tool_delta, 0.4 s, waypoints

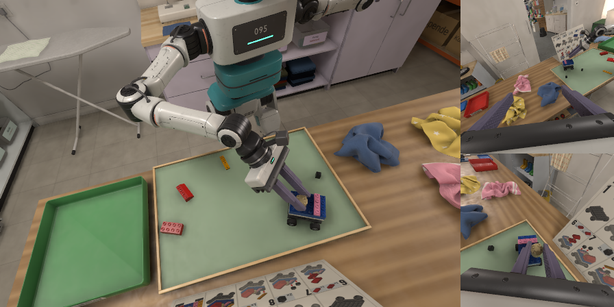R 136 534 232, 62 71 -34, -47 -1 -88, 30. L 483 266 745, 0 55 -84, -99 13 8, 128. Base. Camera 674, -8 80 59, 100 9 0

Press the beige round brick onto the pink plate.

R505476520492500510470 L500500500 B500500500
